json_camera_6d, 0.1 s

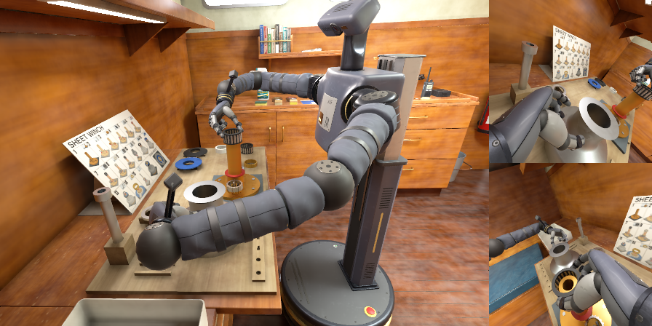R -47 -106 856, 52 80 -31, -79 31 -53, 41, tips 16 8 125, 14 83 125, 7 45 63, -10 43 56, -22 41 51. L -141 115 626, 43 7 90, 89 16 -44, 44, tips 15 -6 125, 15 -87 126, 6 -43 74, -10 -40 66, -21 -40 59. Base. Camera 510, -4 -90 -43
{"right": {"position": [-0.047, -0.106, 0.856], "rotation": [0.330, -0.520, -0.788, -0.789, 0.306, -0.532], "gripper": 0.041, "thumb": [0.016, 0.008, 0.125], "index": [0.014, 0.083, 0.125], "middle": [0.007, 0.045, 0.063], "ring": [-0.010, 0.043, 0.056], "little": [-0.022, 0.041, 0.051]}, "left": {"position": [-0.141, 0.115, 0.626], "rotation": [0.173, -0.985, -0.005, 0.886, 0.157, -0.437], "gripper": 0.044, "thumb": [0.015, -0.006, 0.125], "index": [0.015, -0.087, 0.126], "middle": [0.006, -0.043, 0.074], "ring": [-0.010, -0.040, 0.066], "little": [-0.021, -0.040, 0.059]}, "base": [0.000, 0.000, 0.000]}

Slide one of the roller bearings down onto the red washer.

{"right": {"position": [-0.045, -0.086, 0.867], "rotation": [0.330, -0.519, -0.788, -0.789, 0.307, -0.532], "gripper": 0.026, "thumb": [0.017, 0.021, 0.124], "index": [0.015, 0.070, 0.124], "middle": [0.007, 0.045, 0.063], "ring": [-0.010, 0.043, 0.056], "little": [-0.021, 0.041, 0.051]}, "left": {"position": [-0.141, 0.115, 0.626], "rotation": [0.173, -0.985, -0.005, 0.886, 0.158, -0.437], "gripper": 0.044, "thumb": [0.015, -0.005, 0.125], "index": [0.015, -0.087, 0.126], "middle": [0.006, -0.043, 0.074], "ring": [-0.010, -0.040, 0.066], "little": [-0.021, -0.040, 0.059]}, "base": [0.000, 0.000, 0.000]}
